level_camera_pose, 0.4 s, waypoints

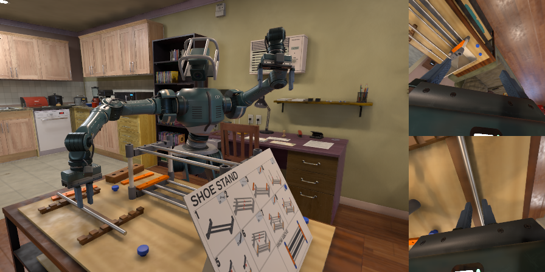R -402 377 724, 0 100 0, -59 0 -81, 23. L 278 -9 926, -5 94 -34, 100 7 4, 110. Base. Camera 436, 0 20 98, 100 0 0
R399594431500600500441500419023 L569498482495594466600507504110 B500500500

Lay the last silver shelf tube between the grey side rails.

R399601431
